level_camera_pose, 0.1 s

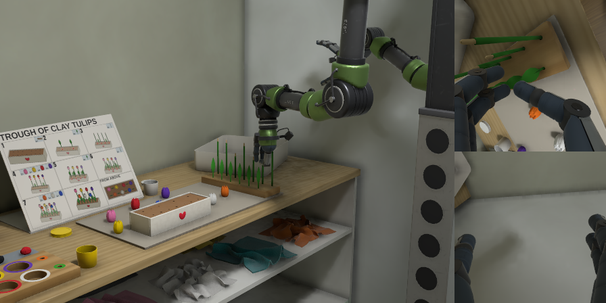R 353 199 2223, -60 12 79, -8 -99 9, 126, tips 0 -75 146, 12 74 147, -12 74 147. L 112 495 1878, -10 87 48, 19 49 -85, 8, tips 0 -9 135, 12 -38 147, -12 -31 147. Base. Camera 611, 0 23 97, 100 0 0
R588550806440512579492401509126t500500500i500500500m500500500 L528624719490587548519549415008t500500500i500500500m500500500 B500500500

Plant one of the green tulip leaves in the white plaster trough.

L528627720487589544518545413008t500499500
